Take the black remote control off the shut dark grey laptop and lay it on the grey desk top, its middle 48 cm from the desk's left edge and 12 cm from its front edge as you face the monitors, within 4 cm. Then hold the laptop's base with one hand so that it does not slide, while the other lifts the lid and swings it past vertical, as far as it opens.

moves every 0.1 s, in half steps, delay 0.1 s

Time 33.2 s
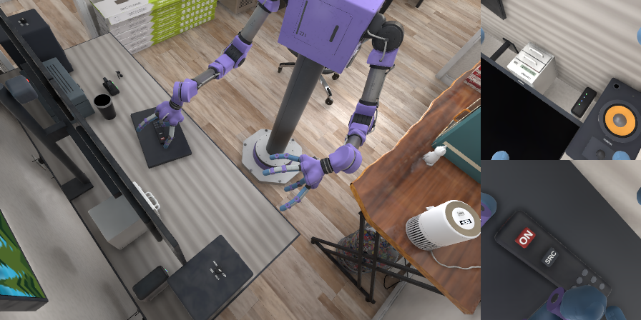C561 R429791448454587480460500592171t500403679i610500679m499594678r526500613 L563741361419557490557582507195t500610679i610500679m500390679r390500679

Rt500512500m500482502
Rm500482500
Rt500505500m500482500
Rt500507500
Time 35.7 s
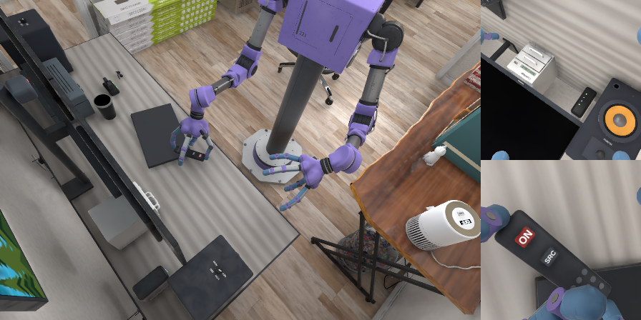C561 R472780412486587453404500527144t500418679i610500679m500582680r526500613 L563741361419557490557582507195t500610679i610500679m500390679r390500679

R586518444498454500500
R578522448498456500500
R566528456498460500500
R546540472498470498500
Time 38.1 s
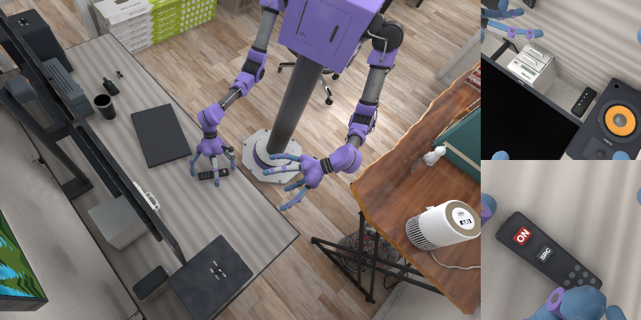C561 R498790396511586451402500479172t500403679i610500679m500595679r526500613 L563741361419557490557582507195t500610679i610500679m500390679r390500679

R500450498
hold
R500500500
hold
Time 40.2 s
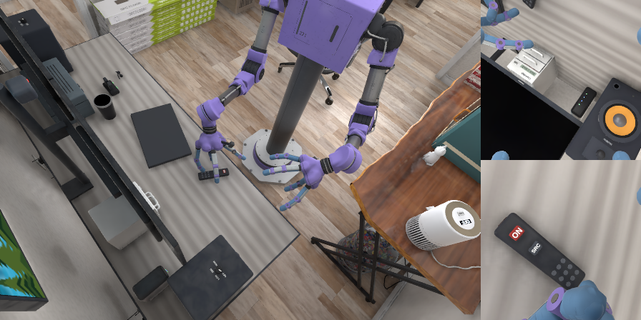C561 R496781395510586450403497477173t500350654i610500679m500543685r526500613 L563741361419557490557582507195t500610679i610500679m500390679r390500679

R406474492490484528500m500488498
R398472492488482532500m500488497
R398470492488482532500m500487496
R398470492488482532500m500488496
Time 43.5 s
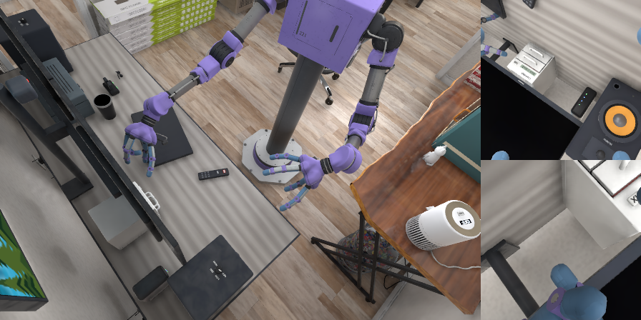C561 R407766388460546421480411459126t500353657i610500679m500499670r526500613 L563741361419557490557582507195t500610679i610500679m500390679r390500679

R522502510t500494494
R514504508t500493493
Rt500492492
Rt500491491
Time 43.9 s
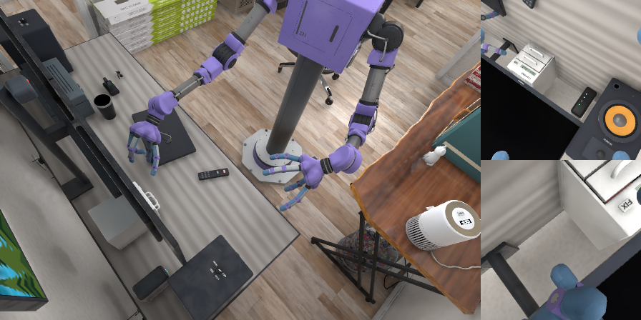C561 R411766390459545420480411460125t500354657i610500679m500499670r526500613 L563741361419557490557582507195t500610679i610500679m500390679r390500679

hold
R502504502t500492492
R496502500t500494494
R490492498t500496496
R490460498t500500499
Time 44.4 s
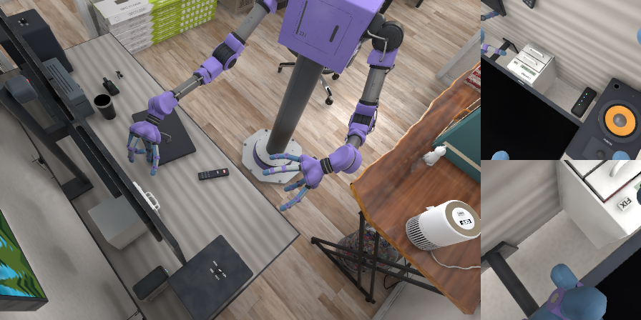C561 R411766390459544420480410460128t500352655i610500679m500499670r526500613 L563741361419557490557582507195t500610679i610500679m500390679r390500679

R494430498t500505503
R496444498t500502502
Rt500498498
hold
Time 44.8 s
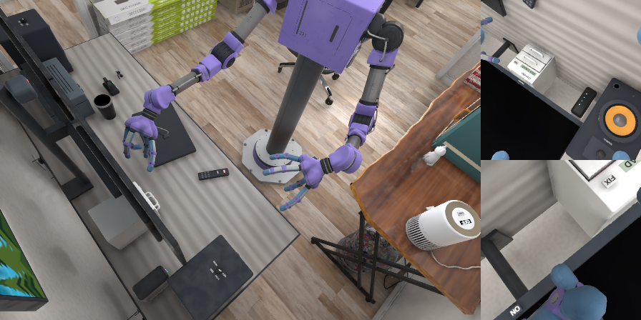C561 R409755389460546421479411459125t500354656i610500679m500499670r526500613 L563741361419557490557582507195t500610679i610500679m500390679r390500679

hold
Rr500500501
Rt500519517i490501504m500504504r499500509
Rt500561535i468502511m500510508r488501543
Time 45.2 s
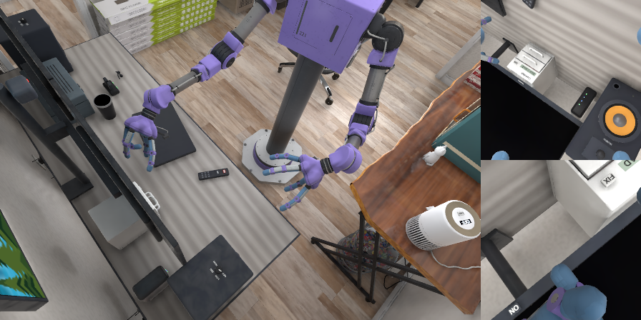C561 R409756389460547421479412458128t500351654i609500679m500499670r526500614 L563741361419557490557582507195t500610679i610500679m500390679r390500679

Rt500603536i442504512m500523516r463503565
Rt500629509i430504506m499524514r448503562
Rt500623472i450503501m499518509r452503537
Rt500580467i474502499m500511504r471501514
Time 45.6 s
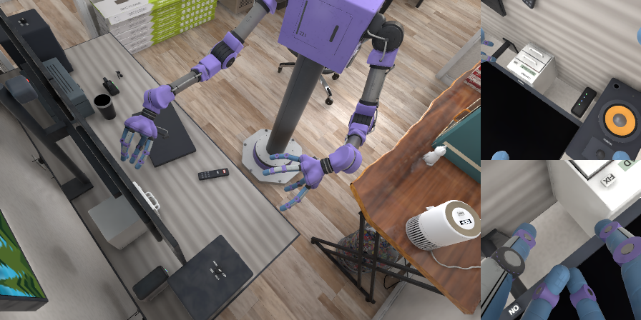C561 R409756389460547421479412459031t500471690i550504691m499522686r488503682 L563741361419557490557582507195t500610679i610500679m500390679r390500679

Rt500531482i498501500m500508502r492501503
Rt500503498i498500497m500498497r503499496
Rt500492506i493497482m500495483r505498482
Rt500489507i494495459m501498460r499497460
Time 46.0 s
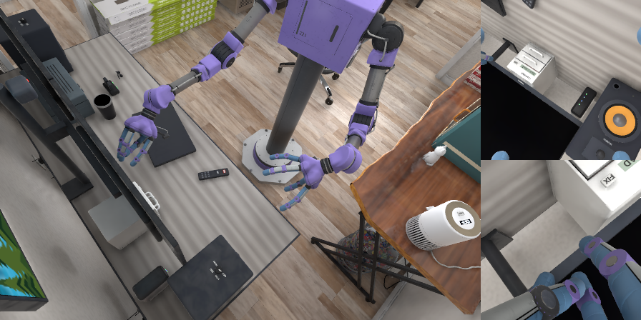C561 R409756389460547421479412458000t500522666i535505689m499529687r475503686 L563741361419557490557582507195t500610679i610500679m500390679r390500679

Rt500482511i498496448m501502450r493497451
Rt500483510i507497460m501504460r487498465
Rt500485510i508499483m501495470r489499482
Rt500491504m500506495
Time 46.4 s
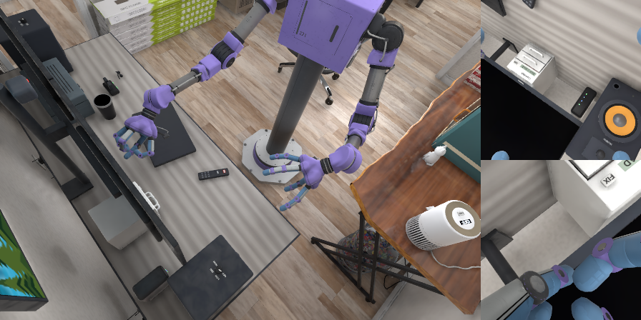C561 R409756389460547421479412458005t500506675i529500636m500530639r471500636 L563741361419557490557582507195t500610679i610500679m500390679r390500679

Rt500494503i504500497m500504496r496500497
R502502504t500496503i502500497m500503497 L496502502
R514510522500504500500 L472508512502506506500
R528522544500508500500 L446516522504514512500
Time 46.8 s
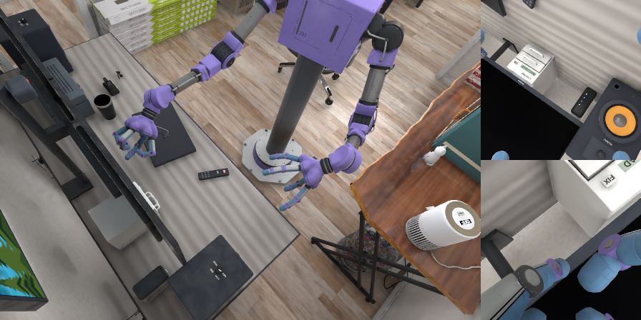C561 R410756390460547421478412458015t500500679i534500632m500535633r466500632 L563741362418557490557582507195t500610679i610500679m500390679r390500679

R540534562500512500500 L422522532504518516500
R548538574500514502500 L412528538504520518500
R554540580500514502500 L406530544506520520500
R554538582500514500500 L406528544506520522500
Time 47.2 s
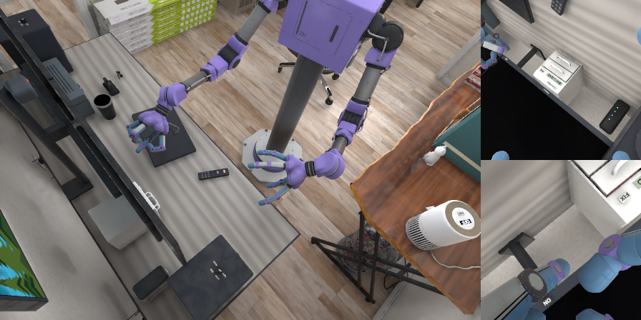C561 R418763404452547426475412460014t500500679i534500632m500535632r466500632 L545746369412547504547588503195t500610679i610500679m500390679r390500679

R554536582500514500500 L406528546504520520500
R556536584500516500500 L406526548504520520500
R558536584500516500500 L406524548504518520500
R556534582500516500500 L406522548504518518500
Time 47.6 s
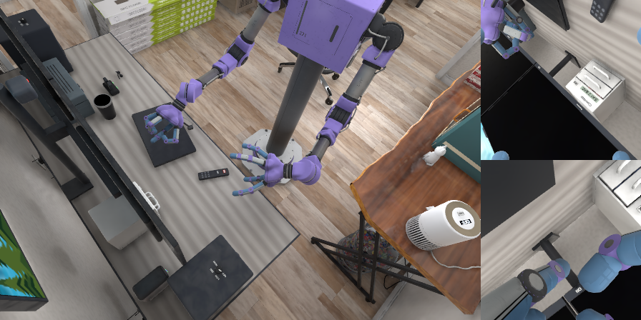C561 R430771423444547432471412463014t500500679i534500632m500535632r466500632 L525751380407532520533595500195t500610679i610500679m500390679r390500679

R556532582500516500500 L408520552504518516500
R556534584500516498500 L408518556504516518500
R554534586500516498500 L412518560504514520500
R552534586500516500500 L414520562504514520500
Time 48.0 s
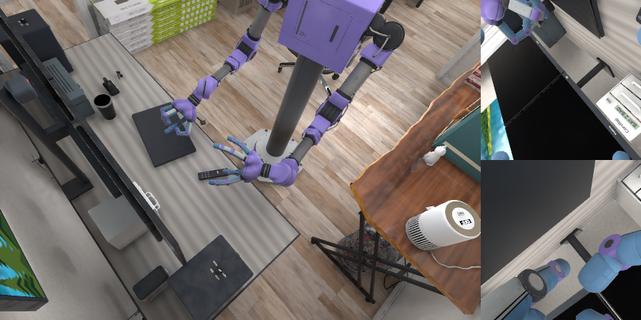C561 R442778441437548439466412467014t500500679i534500632m500535632r466500632 L505755392407518533519598499195t500610679i610500679m500390679r390500679

R552534586500518500500 L422526568504512520500
R552534584500518500500 L428532574504510520500
R552534580500518498500 L438538574502508516500
R546534574500518498500 L448540570502504512500
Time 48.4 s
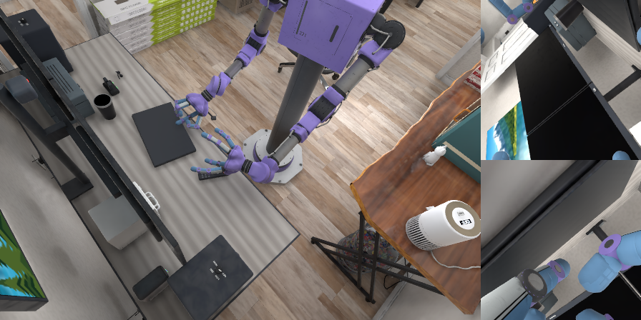C561 R453785460429548448462412471014t500500679i534500632m500535632r466500632 L488760407409502542503600501195t500610679i610500679m500390679r390500679

R534534564500518500500 L460540558502500508500
R520536548500516500500 L468536544500498504500
R500536524500510500500 L476530528498496500500
R488530506500506500500 L484524518
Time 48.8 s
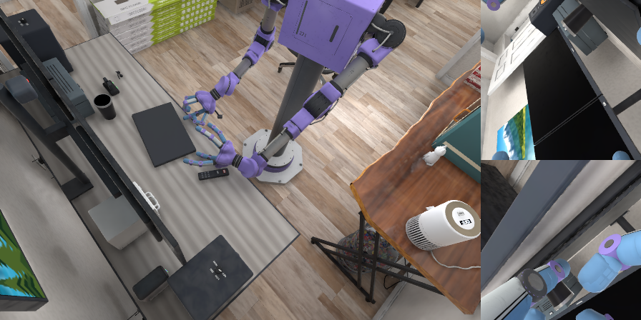C561 R459792472424548456458412476014t500500679i534500632m500535632r466500632 L480767418409496542497600502195t500610679i610500679m500390679r390500679

R488516498 L492516510
L496504500500498498500
hold
hold
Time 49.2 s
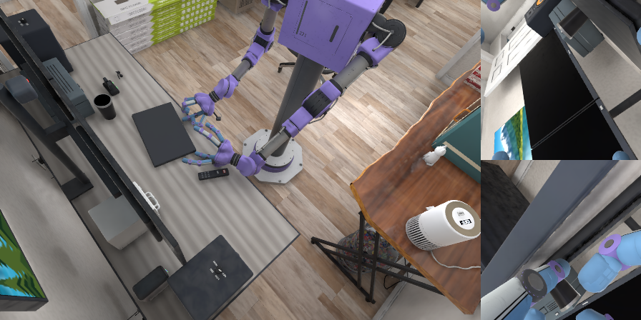C561 R457795472423548458458412477014t500500679i534500632m500535632r466500632 L478770420409497540498600501195t500610679i610500679m500390679r390500679

R496500498 L498500502
R492500496 L496500508498502500500
R490500494502500500500 L496502510
R492500494 L496498506
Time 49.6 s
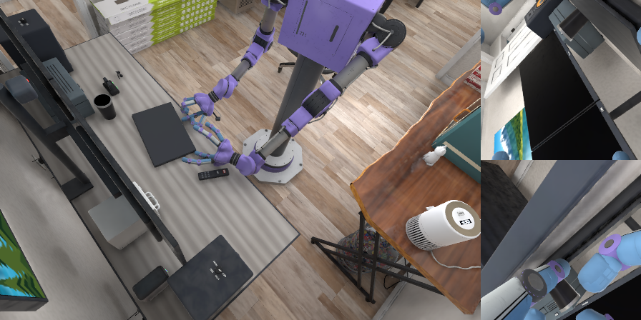C561 R456795472423548458458412477014t500500679i534500632m500535632r466500632 L478770421409498541498600500195t500610679i610500679m500390679r390500679

R496498496 L498500504
Rt500499500
hold
hold
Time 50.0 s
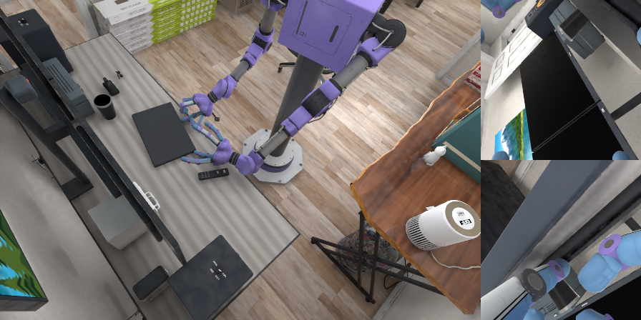C561 R455795471423549458458413476015t500500679i534500632m500535632r466500632 L477770422409498541498600500195t500610679i610500679m500390679r390500679

R498498500 L500500502
R496496500
R496492500t500501500
R498490498 L498500502
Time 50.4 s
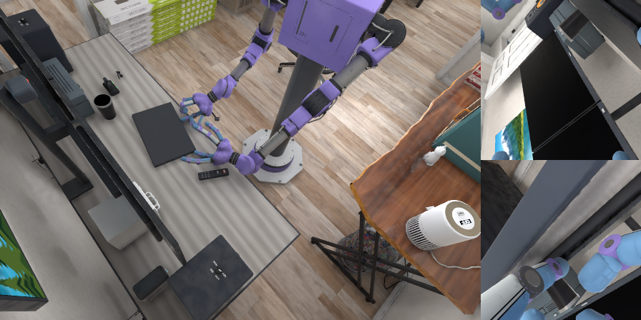C561 R455794471423549458457413476017t500498679i534500632m500535632r466500632 L477770422409498541498600500195t500610679i610500679m500390679r390500679

R498486498 L498500504
R496482498t500504498
R494476498t500505497
R494470496t500508495 L500500506
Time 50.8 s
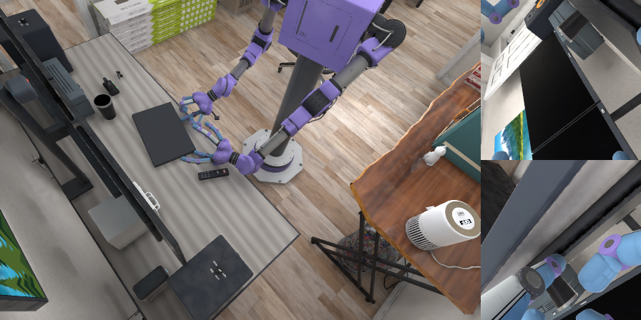C561 R454792471423549458457413476021t500494682i534500632m500535632r466500632 L477770422409499541498600500195t500610679i610500679m500390679r390500679

R494468496t500508495 L500500504
R494468496t500510494
R494470496t500509495
R494474496t500508496
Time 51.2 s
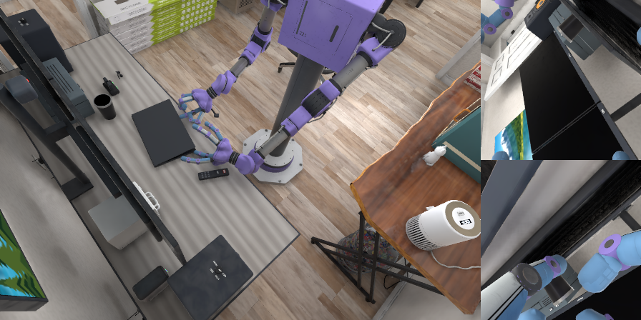C561 R454786471424549458457413476019t500496680i534500632m500535632r466500632 L477770422409499541498600500195t500609679i610500679m500390679r390500679

Rt500508496
R496492496t500508496
Rt500510495
Rt500510495
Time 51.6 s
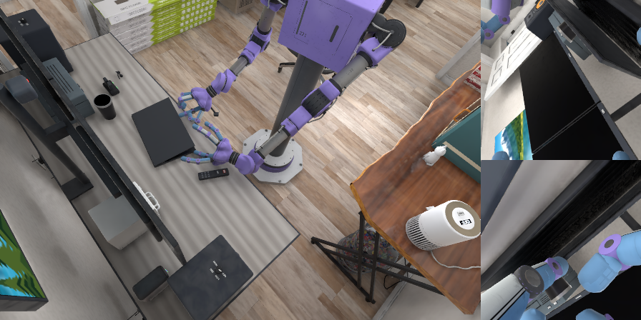C561 R453784471423549458457413476017t500498680i534500632m500535632r466500632 L477770422409499541498600500195t500609679i610500679m500390679r390500679

R500496498t500509495 L500498502
R508498504 L504490494502502502500t500501500
R518502508 L508482488
R520516510t500503498 L508480492504502506500
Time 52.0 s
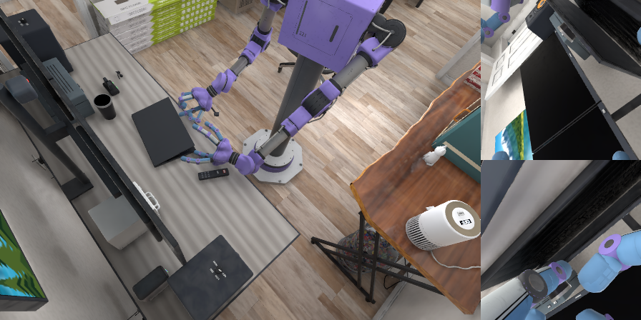C561 R454784471423549458457413476009t500505676i534500632m500535632r466500632 L477769421409498542498600500195t500610679i610500679m500390679r390500679

R514528508t500495503 L504486506506500510500
R498528500t500493504 L494490514504502506500t500499500
R486518494 L490500520500504498500
R472512484 L490508512496502496500
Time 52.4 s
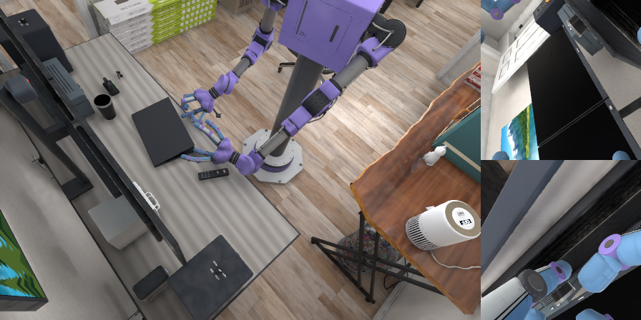C561 R456789472423548458458413476013t500502678i534500632m500535632r466500632 L477766423410494543494600503195t500610679i610500679m500390679r390500679

R464508480 L494518508496500494500
R472502486 L498518504498498494500
R486496494 L498514500498500494500
L502510502t500504499
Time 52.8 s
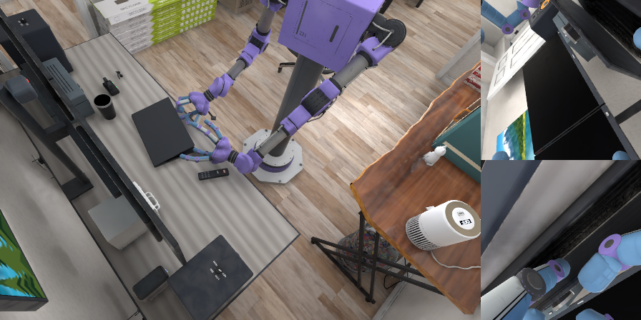C561 R450790469423548458458413477015t500500679i534500632m500535632r466500632 L476769424410498543498600501195t500605680i610500679m500390679r390500679

Lt500507498
R500500498 Lt500509497
Lt500510496
L500506500t500511496
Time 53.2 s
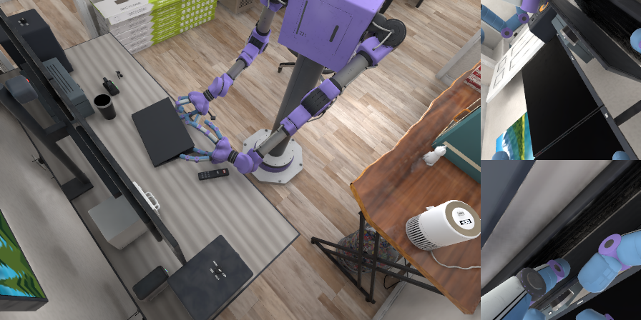C561 R450789468423548458458413476015t500500679i534500632m500535632r466500632 L476770424410499543499600500194t500604681i610500679m500390679r390500679

Lt500512496
R498490500500500498500 Lt500513495
R496474498 Lt500514495
R488454494502500496500 Lt500514494
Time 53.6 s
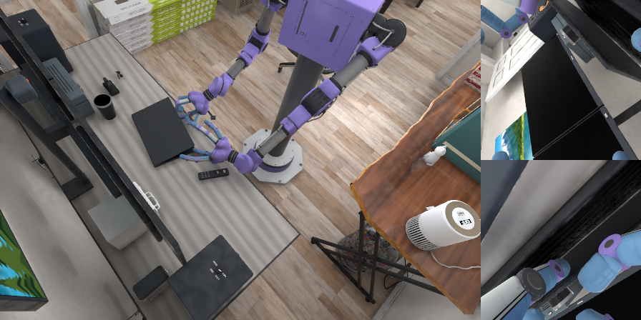C561 R450788468424549458457413477015t500500679i534500632m500535632r466500632 L476769424410499543499600501195t500605681i610500679m500390679r390500679

R482436490504500492500 Lt500515494
R474420484508500488500t500506497 Lt500516494
R464412478510500486500t500507496 Lt500516493
R454410474510500484500t500508496 Lt500517493
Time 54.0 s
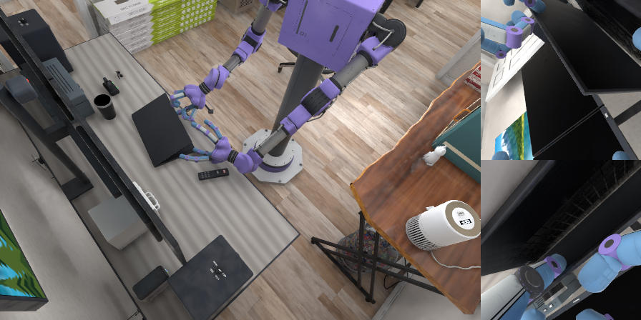C561 R446775466427556460451417473020t500495682i534500632m500535632r466500632 L476769424410499543499600501195t500606680i610500679m500390679r390500679

R446414470508500482500t500509495 Lt500517493
R438420466508500482500t500509495 Lt500518493
R432426462510500484500t500509495
R428434460510500484500t500508495 Lt500518492
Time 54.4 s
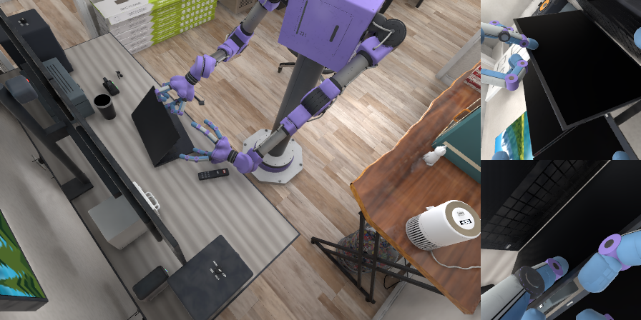C561 R435759460435567464441426468017t500498680i534500632m500535632r466500632 L476769424410499543499600501195t500607680i610500679m500390679r390500679

R424442458508500486500t500508495 Lt500518492
R420452456506500490500 L504512502t500519491
R420464456
R426474458t500506497 Lt500519491
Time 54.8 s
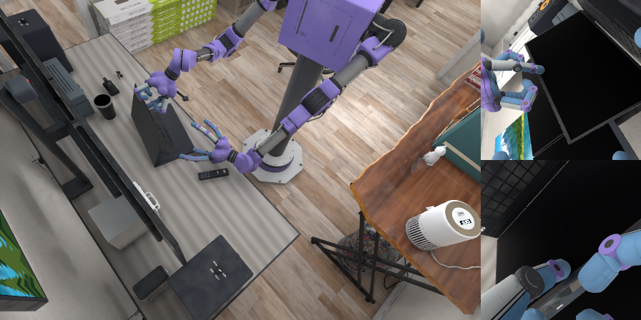C561 R419748451442574468435433464014t500501678i534500632m500535632r466500632 L476769424410499543499600501195t500608680i610500679m500390679r390500679

R432484462500500500500 Lt500519491
R440492466 Lt500520491
R448498472t500503498
R460502480t500502499
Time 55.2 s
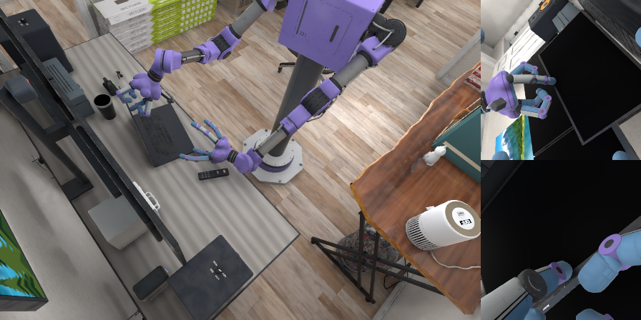C561 R405745444443575468434434464011t500504677i534500632m500535632r466500632 L476768424410498543499600501195t500608679i610500679m500390679r390500679

R470504484t500501499
R480504488t500501500
R486502492t500499500 Lt500520491
R492502496
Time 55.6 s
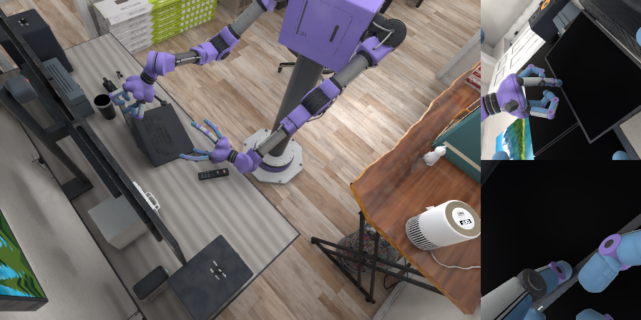C561 R400745441442575468435434464012t500503677i534500632m500535632r466500632 L476768424410498543498600501195t500609679i610500679m500390679r390500679

hold
R496504498t500499500
hold
Rt500501500
R506502504 L502506488496498498500
R522498514 L500488466492498500500
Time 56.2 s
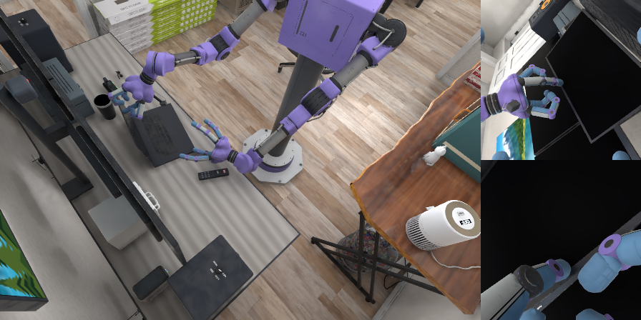C561 R399745440442575468435433464014t500501678i534500632m500535632r466500632 L476768424410498543498600501195t500610679i610500679m500390679r390500679

R544492524500500498500t500499501 L502470434486496500500
R560482532502500496500 L510462414484494500500t500509496
R572476540504502494500t500498501 L518458402486492502500t500488506
R580472546504502492500 L528468400488490500500t500483508
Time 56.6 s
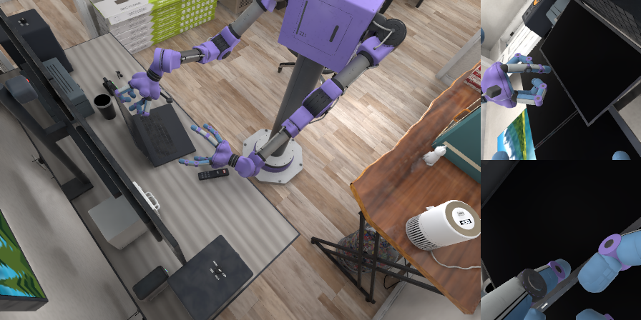C561 R408743445442575468434434464014t500501679i534500632m500535632r466500632 L476763412409501541498600494195t500628670i610500679m500390679r390500679

R586470548504500492500 L536476398490490498500t500485506
R586468548504500492500 L542480400490490498500
R586470546506500492500 L546484402490488498500t500497501
R584470546506500492500 L550488404490488498500
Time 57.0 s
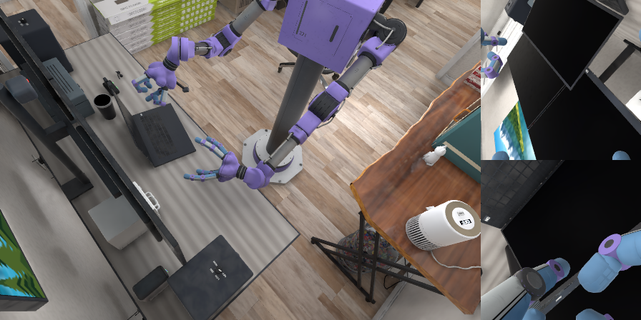C561 R425737455445578469431437463015t500500679i534500632m500535632r466500632 L484757391406505534500599486195t500611678i610500679m500390679r390500679

R578472544504500492500 L550490412492488496500
R568476538504500492500 L548490420494490496500
R558482532 L542494434494490498500
R548488524504500496500 L536494444496492498500
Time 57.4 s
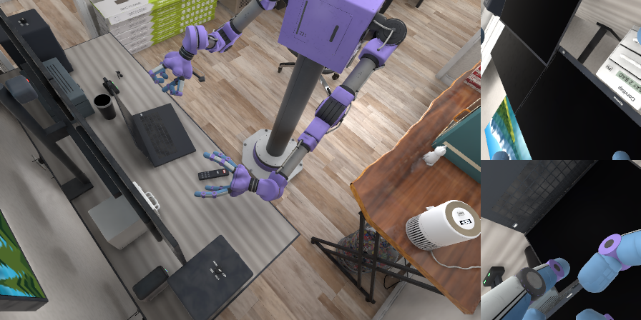C561 R442731464448581471429441462015t500500679i534500632m500535632r466500632 L495755372404509526504598480195t500610679i610500679m500390679r390500679

R532492518 L526500464498494498500
R514496508
hold
L500500500
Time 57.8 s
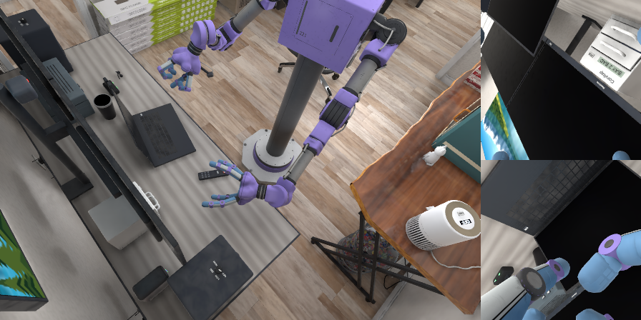C561 R449729468449581472429442461015t500500679i534500632m500535632r466500632 L500754363403510522505597478195t500610679i610500679m500390679r390500679

hold
hold
Rt500495502i501500504m500501504r499500504
Rt500468510i512500525m500511525r489500525
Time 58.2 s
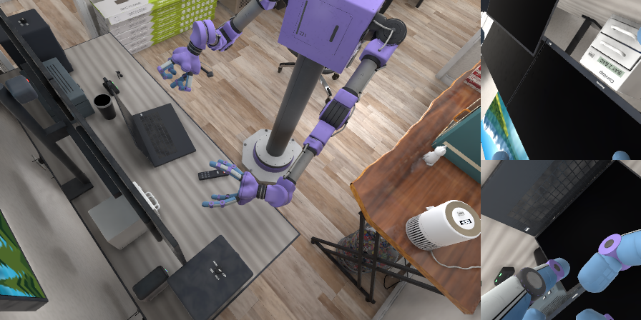C561 R449729468450582472428443461015t500500679i534500632m500535632r466500632 L500754363403510522505597478195t500610679i610500679m500390679r390500679

Rt500429511i540500544m500540544r460500544
Rt500414502i560500541m500560541r440500541
Rt500422490i559500523m500559523r441500523
Rt500454488i536500505
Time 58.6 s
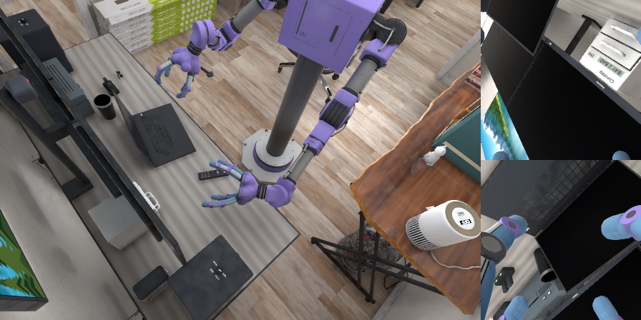C561 R449729468450582472428443461137t500423689i580500679m500580679r420500679 L500754363403510522505597478195t500610679i610500679m500390679r390500679

Ri520500499m500520499r480500499
hold
Rt500497499i506500499m500505499
hold
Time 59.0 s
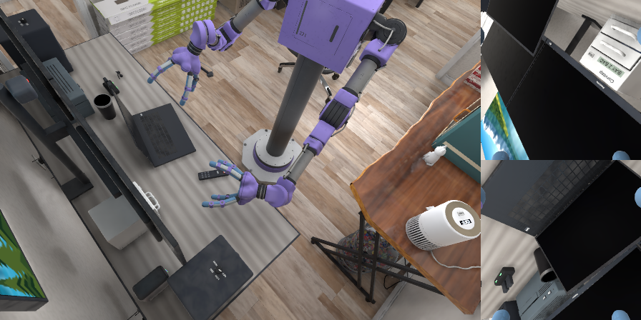C561 R449729468450582472428443461195t500391679i609500679m500609679r391500679 L500754363403510522505597478195t500610679i610500679m500390679r390500679

Rt500499500
Rt500501501
hold
Rt500501500
